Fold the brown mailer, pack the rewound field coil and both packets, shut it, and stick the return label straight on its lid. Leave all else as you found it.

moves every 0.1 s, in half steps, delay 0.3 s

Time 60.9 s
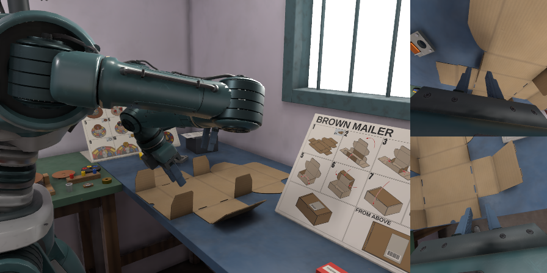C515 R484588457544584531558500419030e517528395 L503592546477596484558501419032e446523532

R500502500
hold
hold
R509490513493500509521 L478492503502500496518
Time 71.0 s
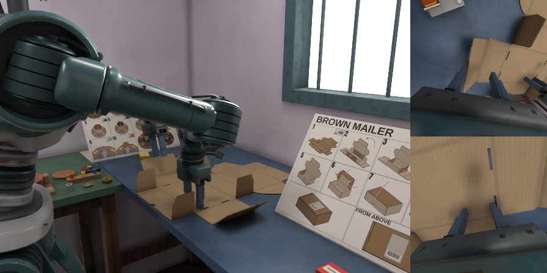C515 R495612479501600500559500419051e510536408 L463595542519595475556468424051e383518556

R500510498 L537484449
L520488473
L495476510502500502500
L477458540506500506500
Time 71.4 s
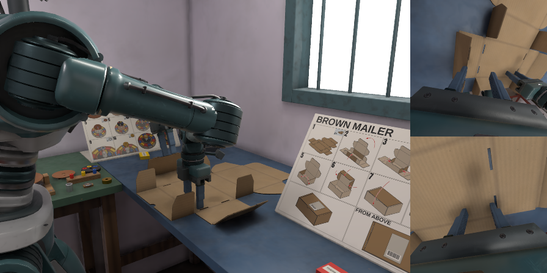C515 R495612479501600500559500419051e510536408 L473590528521593471554464424051e392518557

L483450549511500511500
R500504498 L505456546511502519482
R500472498 L543478541510502527500
R500436498 L571502539508502532500
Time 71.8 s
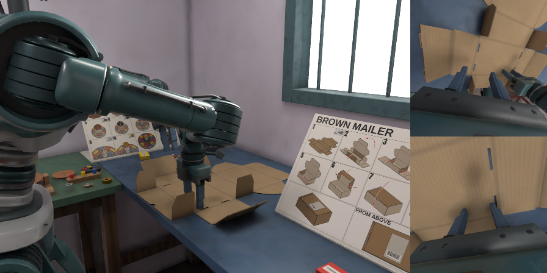C515 R495612479501600500559500419051e510537408 L472583531519595474555468423050e389515557

R502416498 L583514535508504532500e644502470
R500418496502500498479 L584516532506504532500e645500454
R495434482507500489500 L578522527506502528500
R489452463513500479500 L570526521505502522500
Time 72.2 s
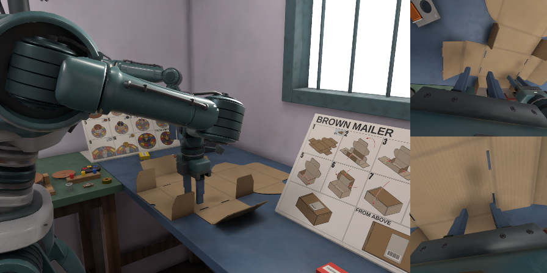C515 R495604478500600500559500419051e512531407 L482580540499598480559484421032e412515554

R486460447520500471500 L561532512505502516500
R479468427529500460500e522472438 L554546502503502508500
R475476420533500456500 L542550495
R467488426531500458500 L522534495502500500500
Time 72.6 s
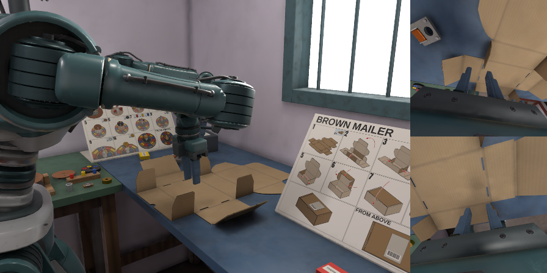C515 R494590473511599507559499419030e517525399 L498585545480597483559498419032e439518540

R462506446524500468500 L506512500502500500500
R458530475515500483500
R464542496506500494500
R478528503
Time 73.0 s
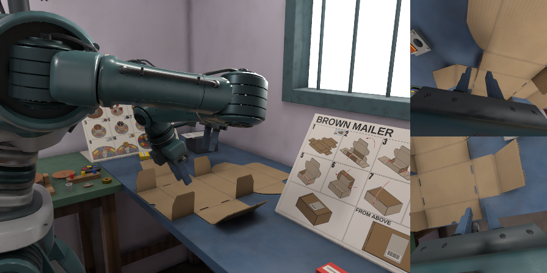C515 R488587457540587529559500419030e518525390 L505592544477596484559500419032e447522531

R494508502500500498500
hold
R500500500500500500500
R504506502500500500494e500496502 L500508498500500500494
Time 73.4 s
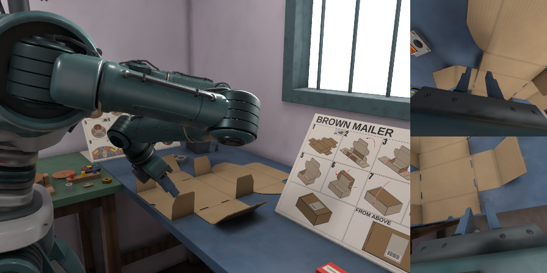C515 R482593456545583533559500419030e516531394 L505592545477596484558500419032e447522532

R512522505e500500498 L498524494
R519532511e500506494 L495538492
R523536510e499510492 L493544490
R521534511500500500492e500508494 L493540490500500500492
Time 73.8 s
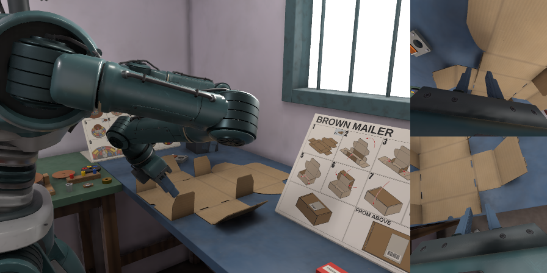C515 R483594456546583533559500419024e516531394 L505593544478596484558500419026e447523531

R517528509 L493532492
R511520507500500502485 L496524494500500500482
R504512504 L498514498
R502504502
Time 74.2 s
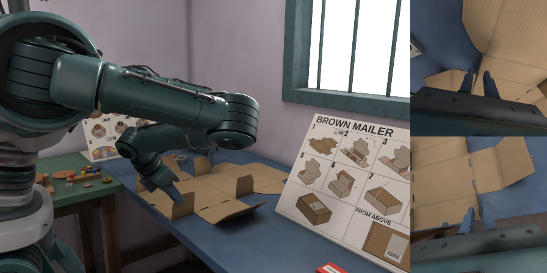C515 R487601458546583533559500419016e516533393 L503602542477596484558501419018e447527530

L498502504
hold
hold
R504502500494502502500 L498500504504500498500
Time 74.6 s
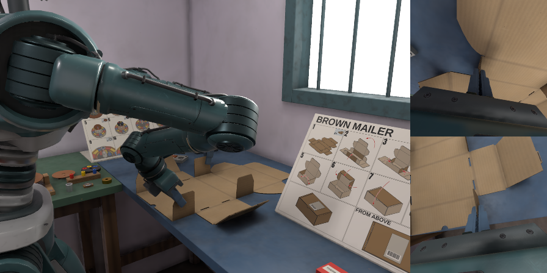C515 R488603459545583533559501419002e516534393 L503604541477596484558500419002e447528530

R508498501487502513500 L496496500511500489500
R512494505478502526500 L492492497519500479500
R518492507470502536500 L488488495522500470500e423464573
R523490510467502542500 L485488493524502468500
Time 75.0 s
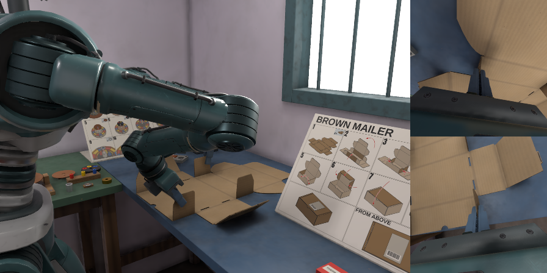C515 R489602460542586530559500419002e516532393 L503604541481597487559501419002e444527534

R529490514463502549500 L481488491528502464500
R533492518458504555500 L477488488531502458500
R533496520458504557500 L473490484531502456500
R531502520459504553500 L473494484529504460500
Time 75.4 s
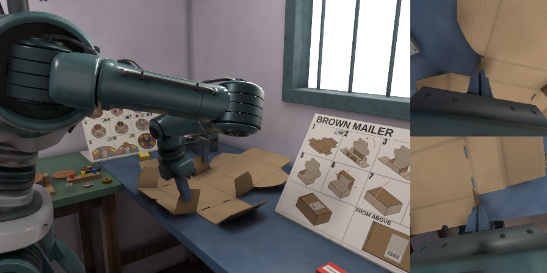C515 R492599462513599508560499420003e518526393 L500600539505600505559501419002e428520547

R529508518463504547500 L475500484526504464500
R525512514469502538500 L479504485522502470500
R523516512474502532510 L481506487520502477500
R515516507481502519500 L485508491513502485500
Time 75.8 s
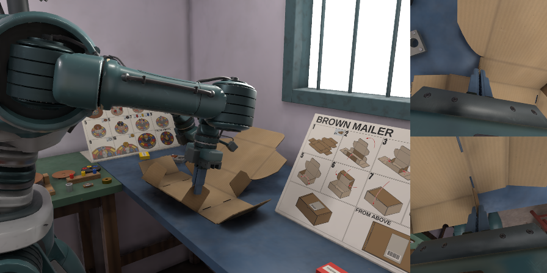C515 R498597466471593480559501419002e514529405 L496597536536589527559500419002e414519553

R504508504493500509500 L492510495
hold
R502498502500500498540
R513480509500500498540
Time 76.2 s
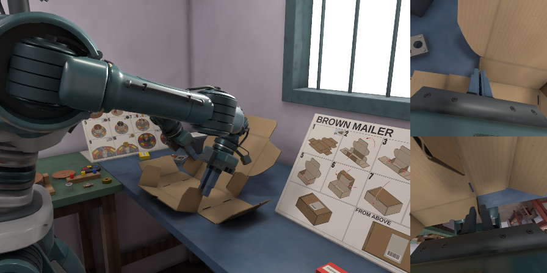C515 R501599468455583468559500419012e507533416 L493596534548580535559500419002e410522554

R525452518502496498540
R527442518514480493540e512454503
R519452511525460488540
R510464501537444485540
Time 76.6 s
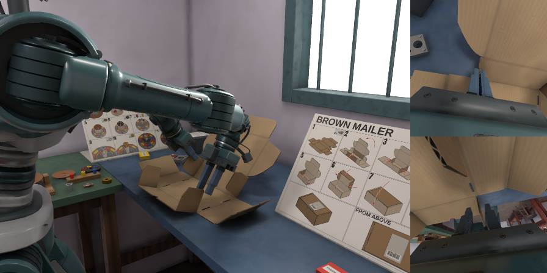C515 R503594470456584468559500420039e507530417 L493596534548580535559500419002e410522554

R504470496543432483540
R500474494545428481540
R496478494543426479533
R487488491537424477500e522474440
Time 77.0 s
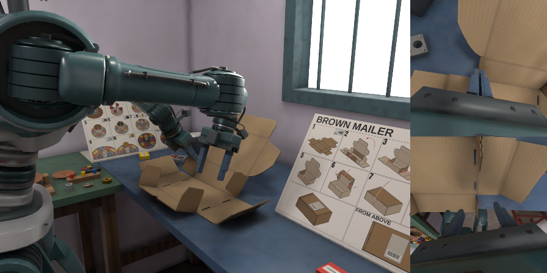C515 R506586471477595478586509450075e514521409 L493596534548580535559500419002e410522554

R479498487530420476500
R475504488526420474500
R473506486522420472500
R473514486518432477500
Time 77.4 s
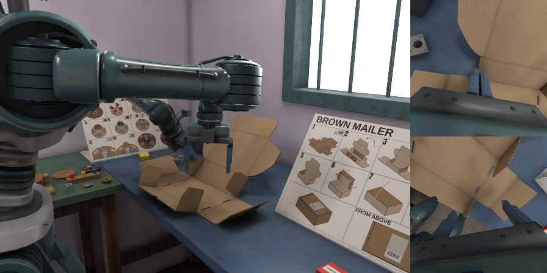C515 R504583469501600499600499506108e519516396 L493596534548580535559500419002e410522554

R475526488515450483500
R483526491509470489500
hold
hold
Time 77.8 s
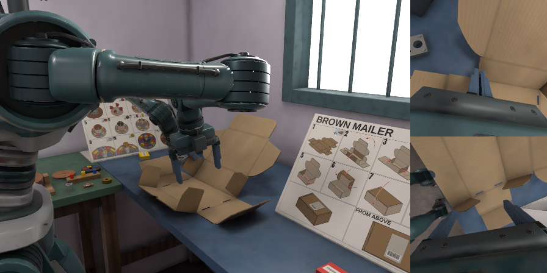C515 R498586466515597518583478551108e520517389 L493596534548580535559500419002e410522554

hold
R500522498498498500500e500502502
R500542498500494500500
R504534500
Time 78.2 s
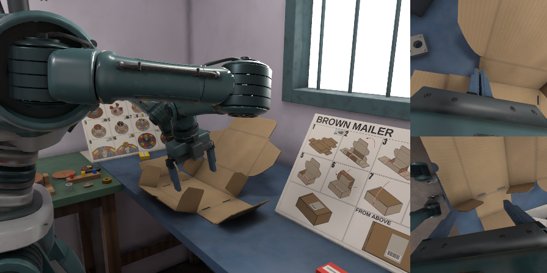C515 R498588465516597520580475555108e520518388 L493596534548580535559500419002e410522554

R510512505
R519492515
R528482522
R536484526
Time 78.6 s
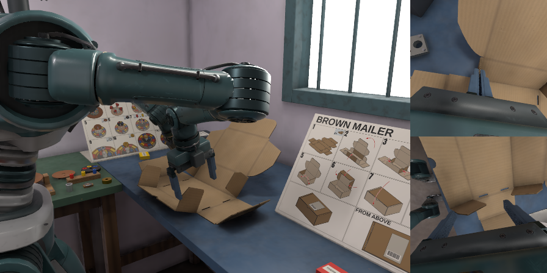C515 R499593465515597520578475557108e520520388 L493596534548580535559500419002e410521554

R538488528
R540494529500500498500
R540500531
R540506529
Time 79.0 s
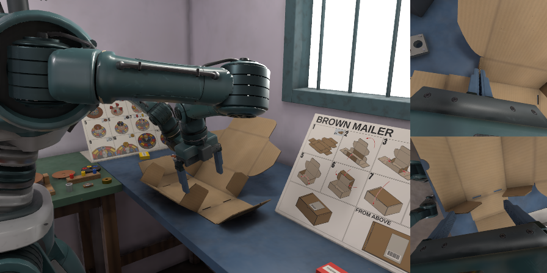C515 R504590470514597520578477558108e520518390 L493596534548580535559500419002e410521554

R540512527 L496512498502502502500
R538516528 L492512495509502491500
R536520526500500500500 L485512491515502483500
R525520516491500511500 L487512493515502485500
